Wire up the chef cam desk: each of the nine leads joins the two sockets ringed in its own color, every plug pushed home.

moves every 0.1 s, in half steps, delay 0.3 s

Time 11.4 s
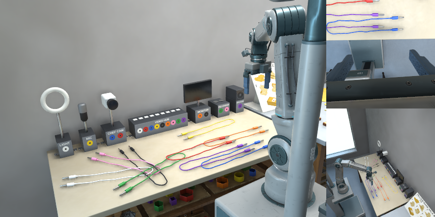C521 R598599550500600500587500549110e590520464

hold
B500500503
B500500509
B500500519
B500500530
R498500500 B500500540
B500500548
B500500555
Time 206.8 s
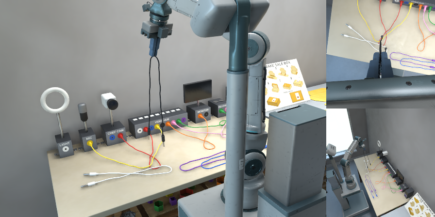C521 R488548524477594525575500566003e568537472

hold
hold
hold
hold
hold
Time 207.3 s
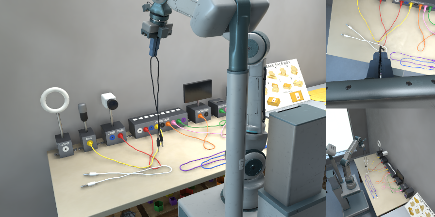C521 R488548524477594525575500566003e568537472

hold
hold
hold
hold
hold
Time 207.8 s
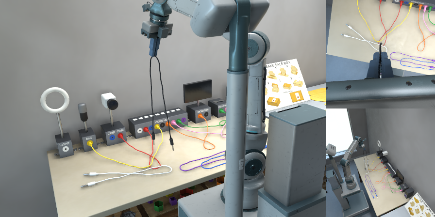C521 R488548524477594525575500566003e568537472

hold
hold
hold
hold
hold
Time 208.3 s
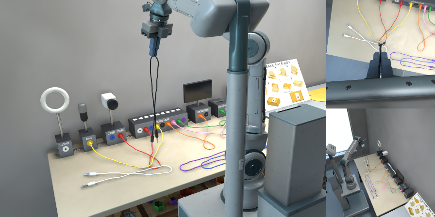C521 R488548524477594525575500566003e568537472

hold
hold
hold
hold
hold
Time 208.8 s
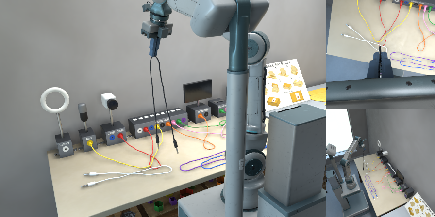C521 R488548524477594525575500566003e568537472

hold
hold
hold
hold
hold
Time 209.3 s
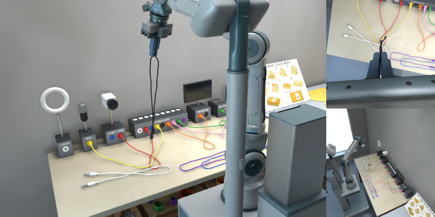C521 R488548524477594525575500566003e568537472

hold
hold
hold
hold
hold
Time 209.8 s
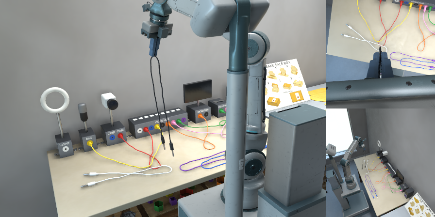C521 R488548524477594525575500566003e568537472

hold
hold
hold
hold
hold
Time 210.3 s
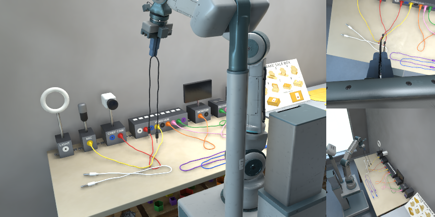C521 R488548524477594525575500566003e568537472

hold
hold
hold
hold
hold
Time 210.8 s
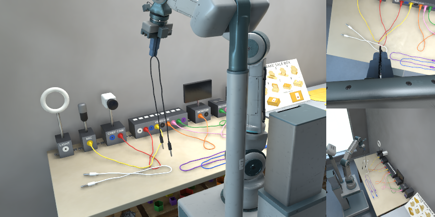C521 R488548524477594525575500566003e568537472

hold
hold
hold
hold
hold
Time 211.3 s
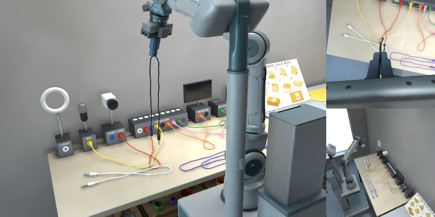C521 R488548524477594525575500566003e568537472

hold
hold
hold
hold
hold
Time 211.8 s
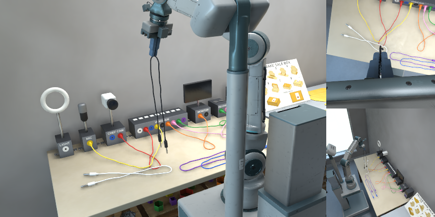C521 R488548524477594525575500566003e568537472

hold
hold
hold
hold
hold
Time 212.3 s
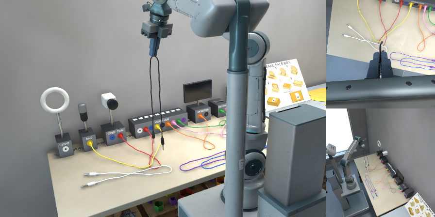C521 R488548524477594525575500566003e568537472

hold
hold
hold
hold
hold
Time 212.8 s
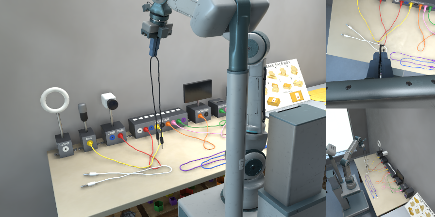C521 R488548524477594525575500566003e568537472

hold
hold
hold
hold
hold
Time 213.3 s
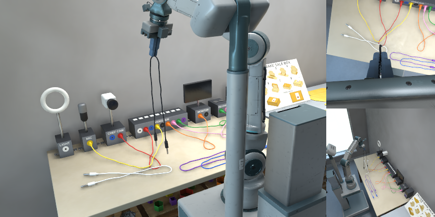C521 R488548524477594525575500566003e568537472

hold
hold
hold
hold
hold
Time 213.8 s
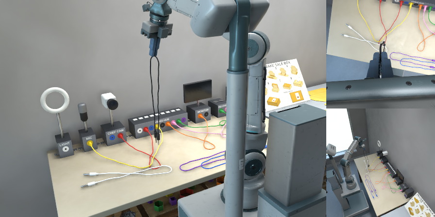C521 R488548524477594525575500566003e568537472

hold
hold
hold
hold
hold
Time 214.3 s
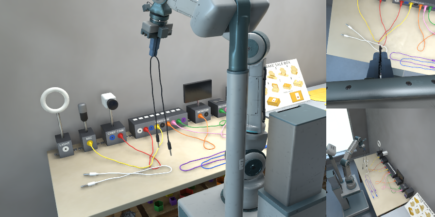C521 R488548524477594525575500566003e568537472

hold
hold
hold
hold
hold
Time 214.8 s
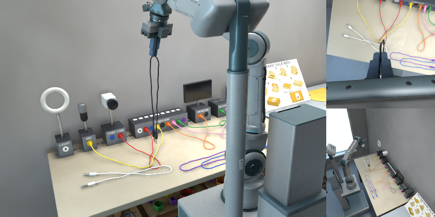C521 R488548524477594525575500566003e568537472

hold
hold
hold
hold
hold
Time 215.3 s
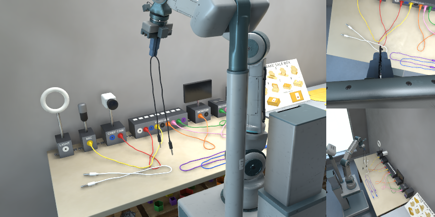C521 R488548524477594525575500566003e568537472

hold
hold
hold
hold
hold
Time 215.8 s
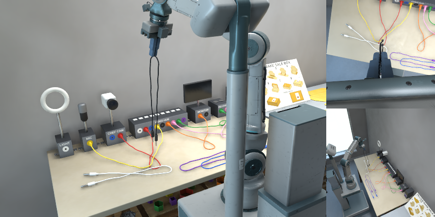C521 R488548524477594525575500566003e568537472

hold
hold
hold
hold
hold
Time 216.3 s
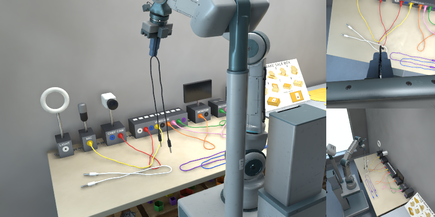C521 R488548524477594525575500566003e568537472

hold
hold
hold
hold
hold
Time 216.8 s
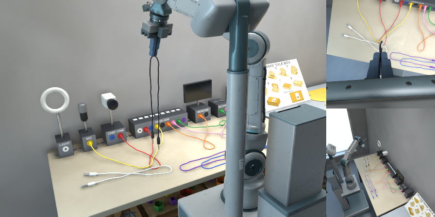C521 R488548524477594525575500566003e568537472

hold
hold
hold
hold
hold
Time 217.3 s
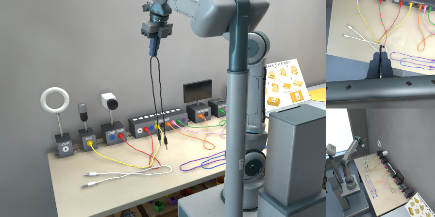C521 R488548524477594525575500566003e568537472

R506504513
R514508530
R524514553
R533520572
R542526593
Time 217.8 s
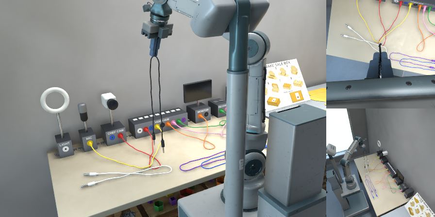C521 R490548527477594525575500566003e568537472

R550530608502500500500
R554536611
R556540609
R561548602
R564558596
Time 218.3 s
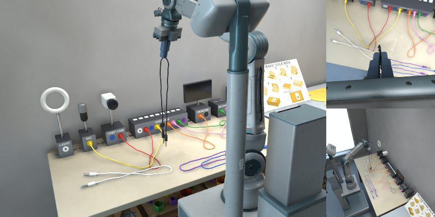C521 R502557554477594525575500566003e563537473

R571568585e452508517
R574576576
R574582562
R578588553
R577594546
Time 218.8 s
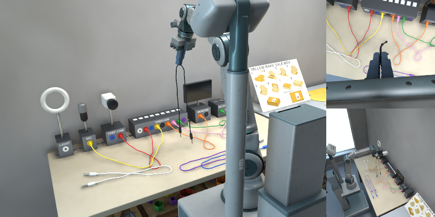C521 R520575577477594525575501566003e550538477

R576598540
R576598538
R578596537e476514546
R576596538e474520556
R576596540e479524566
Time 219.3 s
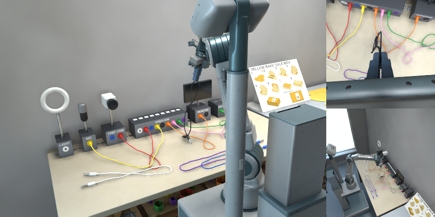C521 R539598588477594525575501566003e546540485

R580596539500500498500e486528573
R580596539499500496500e491534580
R578596539497500496500e498540583
R576596538497500496500e504546588
R578596539497500496500
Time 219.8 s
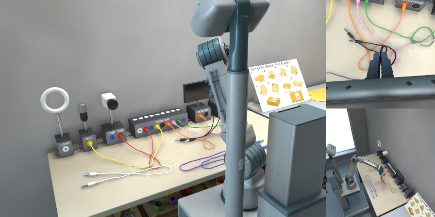C521 R561626599478595524575500566003e542547504

R578596539497500496500
R578596539497500496500
R578596537497500496500
R574592536497502496500e533566574
R567584533497502496500e532566566
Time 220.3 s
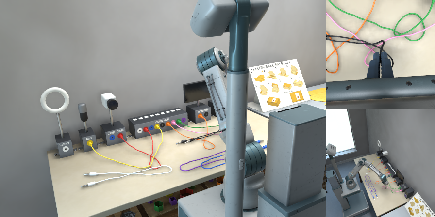C521 R580649608480596521575500566003e546561527

R554570527e532558552
R543556520500500498500
R530542514
R520528509
R508512503
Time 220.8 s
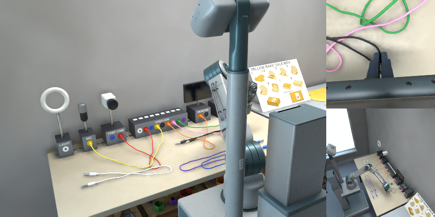C521 R597671616483597519575500566003e555577543

R502502502
hold
hold
R500500500500500500540
R500500500500500500540
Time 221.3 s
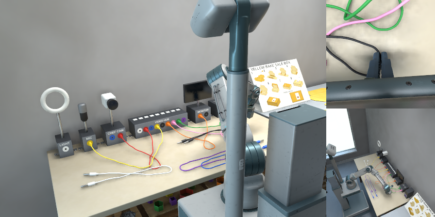C521 R599674617483597519575500566003e557580545

R500500500500500500524
hold
R500496498
R500484500
R500468500
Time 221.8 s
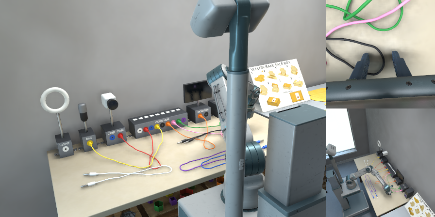C521 R599674617483597519575500566044e557580545

R498442500
R496420499500498500500
R483400492500492502500e490460469
R466396487502484502500
R434426475505466505500
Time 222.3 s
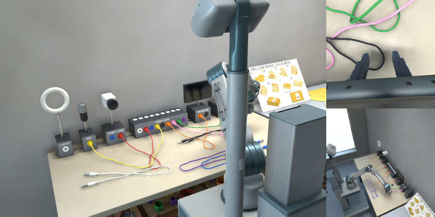C521 R599662617483597519575500566044e557575541

R412466464505450507500
R400494462505442509500e480466462
R397502460505442509500e480476471
R395504460503442510500
R397504460502440512500
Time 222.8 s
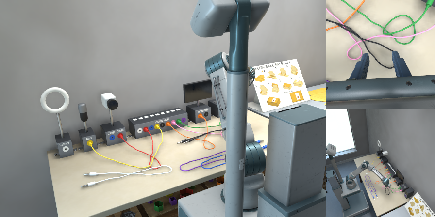C521 R578647609470594515544500590044e553563530

R399504460500440512500
R399504460500442512500
R397502460499442510500e477500493
R399504460497442510500e474504500
R406508463497446510500e474508504
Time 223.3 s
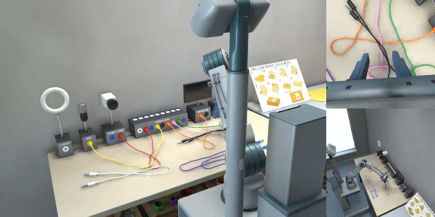C521 R554648600459591498496500600044e549559525

R417508467497454508500
R431516471497468507500
R451526479499482504500
R472526486498492502500
R485520492
